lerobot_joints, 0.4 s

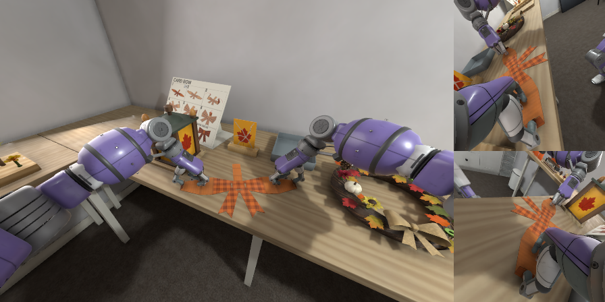R joints 115 43 -84 70 110 -75 -69, 587 -214 2, 1 -16 -99, -1 99 -16, 27, tips 15 18 106, 16 76 107, 6 44 75, -9 40 66. L joints 99 32 -58 75 87 -85 -54, 581 129 2, 0 16 -99, -2 99 16, 29, tips 16 -16 107, 16 -76 107, 6 -44 75, -10 -40 66. Torso joints 304. Base. Camera 206 0 404, 83 0 -56, 0 -100 0
{"right_j1.pos": 114.6, "right_j2.pos": 43.4, "right_j3.pos": -84.3, "right_j4.pos": 69.5, "right_j5.pos": 109.6, "right_j6.pos": -75.0, "right_j7.pos": -69.1, "right_grip.pos": 28, "right_thumb_x.pos": 15.3, "right_thumb_y.pos": 18.4, "right_thumb_z.pos": 106.0, "right_index_x.pos": 16.2, "right_index_y.pos": 76.1, "right_index_z.pos": 107.3, "right_middle_x.pos": 6.1, "right_middle_y.pos": 43.7, "right_middle_z.pos": 74.7, "right_ring_x.pos": -9.4, "right_ring_y.pos": 40.0, "right_ring_z.pos": 66.0, "left_j1.pos": 99.3, "left_j2.pos": 32.5, "left_j3.pos": -57.7, "left_j4.pos": 75.2, "left_j5.pos": 87.1, "left_j6.pos": -84.5, "left_j7.pos": -53.7, "left_grip.pos": 30, "left_thumb_x.pos": 16.0, "left_thumb_y.pos": -16.2, "left_thumb_z.pos": 106.8, "left_index_x.pos": 16.2, "left_index_y.pos": -76.3, "left_index_z.pos": 107.0, "left_middle_x.pos": 6.1, "left_middle_y.pos": -43.6, "left_middle_z.pos": 74.8, "left_ring_x.pos": -9.7, "left_ring_y.pos": -40.5, "left_ring_z.pos": 66.0, "t1.pos": 304.4, "forward.pos": 0.0, "left.pos": 0.0, "turn_left.pos": 0.0}

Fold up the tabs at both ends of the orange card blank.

{"right_j1.pos": 114.8, "right_j2.pos": 44.9, "right_j3.pos": -84.8, "right_j4.pos": 66.9, "right_j5.pos": 113.2, "right_j6.pos": -76.0, "right_j7.pos": -73.5, "right_grip.pos": 31, "right_thumb_x.pos": 16.3, "right_thumb_y.pos": 16.2, "right_thumb_z.pos": 106.6, "right_index_x.pos": 16.1, "right_index_y.pos": 77.1, "right_index_z.pos": 107.5, "right_middle_x.pos": 6.9, "right_middle_y.pos": 43.7, "right_middle_z.pos": 74.2, "right_ring_x.pos": -9.4, "right_ring_y.pos": 40.0, "right_ring_z.pos": 66.1, "left_j1.pos": 98.2, "left_j2.pos": 34.8, "left_j3.pos": -55.6, "left_j4.pos": 74.8, "left_j5.pos": 89.6, "left_j6.pos": -84.6, "left_j7.pos": -56.9, "left_grip.pos": 31, "left_thumb_x.pos": 16.0, "left_thumb_y.pos": -15.7, "left_thumb_z.pos": 106.5, "left_index_x.pos": 15.8, "left_index_y.pos": -77.3, "left_index_z.pos": 107.7, "left_middle_x.pos": 6.1, "left_middle_y.pos": -43.6, "left_middle_z.pos": 75.0, "left_ring_x.pos": -9.7, "left_ring_y.pos": -40.5, "left_ring_z.pos": 65.5, "t1.pos": 304.5, "forward.pos": 0.0, "left.pos": 0.1, "turn_left.pos": 0.0}
